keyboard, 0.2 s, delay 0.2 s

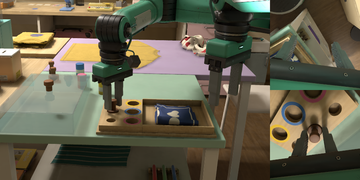R -53 376 894, 1 100 1, -65 1 -76, 30. L 195 265 691, 0 100 0, -67 0 -74, 74. Base. Camera 424, 1 35 94, 100 -2 0

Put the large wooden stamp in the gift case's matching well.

R> a20 r14 w26 i1 q1 j1 z5
